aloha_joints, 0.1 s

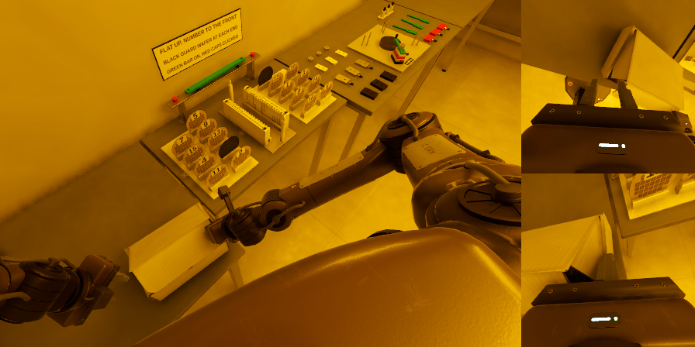R joints 50 43 -105 107 -4 -48 -78, 428 -59 99, 55 25 -80, 17 -97 -18, 0. L joints 69 65 -95 127 -64 -23 0, 349 197 197, 13 -13 -98, 56 -81 18, 38. Torso joints 898. Base. Camera 114 -33 797, 49 -26 -83, -47 -88 0
[1.203, 1.142, -1.657, 2.216, -1.123, -0.410, -0.001, 0.34, 0.879, 0.751, -1.834, 1.867, -0.065, -0.837, -1.354, 0.00, 0.898, 0.000, 0.000, 0.000]

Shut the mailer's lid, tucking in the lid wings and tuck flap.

[1.250, 1.100, -1.580, 2.239, -1.269, -0.344, 0.440, 0.45, 0.875, 0.740, -1.830, 1.846, -0.084, -0.830, -1.346, 0.00, 0.897, 0.000, 0.000, 0.000]
